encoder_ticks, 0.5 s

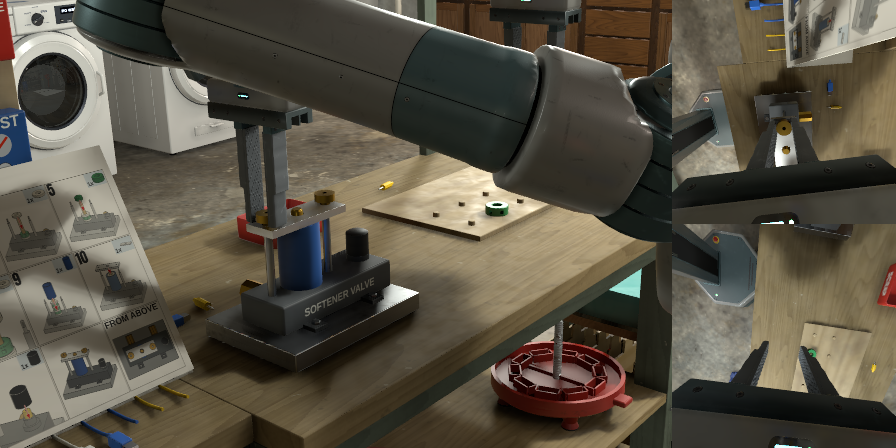R joints 117 54 -97 116 -70 96 -27, 508 -288 238, 0 0 -100, 100 -1 0, 56. L joints 116 39 -111 106 -72 81 155, 582 207 177, 0 0 -100, 100 6 0, 27. Torso joints 675. Base. Camera -237 949 538, 65 -69 -32, -74 -68 -4
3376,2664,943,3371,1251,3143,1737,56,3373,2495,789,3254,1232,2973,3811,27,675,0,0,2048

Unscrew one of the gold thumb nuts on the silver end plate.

3376,2664,943,3370,1251,3143,1736,56,3367,2496,797,3253,1230,2980,3739,38,675,0,0,2048
